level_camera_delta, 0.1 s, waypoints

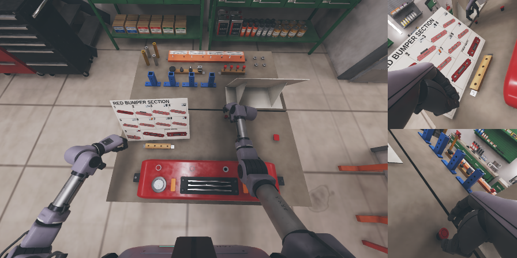R 232 820 426, 0 100 2, -40 -2 92, 38, tips 15 20 124, 23 73 126, 5 73 125, -11 40 66, -27 38 59. L -390 733 174, 1 100 2, -58 3 -82, 0, tips 15 -42 124, 21 -52 125, 5 -52 125, -12 -41 60, -27 -39 55. Base. Head 0 69. Camera 875, 0 93 36, 100 0 0

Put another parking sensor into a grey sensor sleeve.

R500526500501499501499t500500500i500500500m500500500r500500500l500500500 L500500501500500500501t500497499i500502499m500500500r500500500l500500500 B500499500 E498500
